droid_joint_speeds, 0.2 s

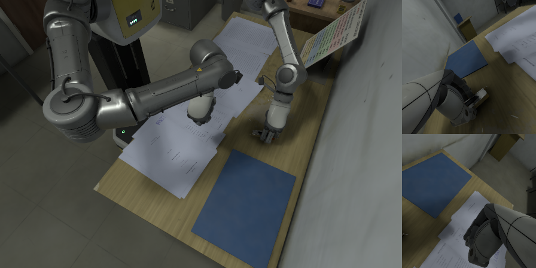R joints 70 57 -63 104 -101 102 -36, 547 -183 132, -4 42 -91, 9 -90 -42, 0, tips 23 48 87, 19 52 134, 6 47 80, -11 43 71. L joints 82 23 -106 48 -34 36 119, 729 -56 15, 0 0 -100, -30 95 0, 20, tips 16 -33 133, 25 -69 135, 7 -68 134, -11 -44 66. Torso joints 639. Base. Camera 780 -577 761, -29 44 -85, 83 55 0

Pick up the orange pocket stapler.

[0.00, 0.00, 0.00, 0.00, 0.00, 0.00, 0.00, 1.00, 0.000, 0.000, 0.000, 0.000, 0.000, 0.000, 0.000, 0.000, 0.000, 0.000, 0.000, 0.000, 0.00, 0.00, 0.00, 0.00, 0.00, 0.00, 0.00, 0.96, -0.001, -0.007, -0.003, 0.000, 0.000, 0.000, 0.000, 0.000, 0.000, 0.000, 0.000, -0.014, 0.000, 0.000, 0.000, 0.00]
